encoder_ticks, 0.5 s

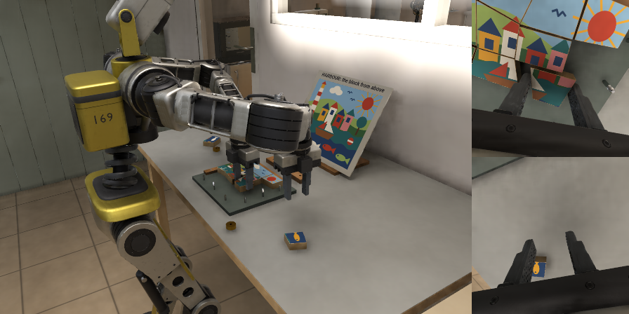R joints 102 76 -118 124 -97 75 -35, 338 -311 87, 0 0 -100, 100 -10 0, 42. L joints 80 -5 -104 95 79 -78 108, 296 -101 37, 0 0 -100, 9 -100 0, 52. Torso joints 431. Base. Camera -198 -1014 601, 42 81 -42, 88 -48 -5
3203,2910,710,3463,942,2900,1644,42,2964,1989,861,3133,2949,1162,3276,52,431,0,0,2048

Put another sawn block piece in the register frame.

3203,2910,709,3463,942,2899,1644,42,2968,1980,854,3121,2959,1157,3272,55,430,0,0,2048
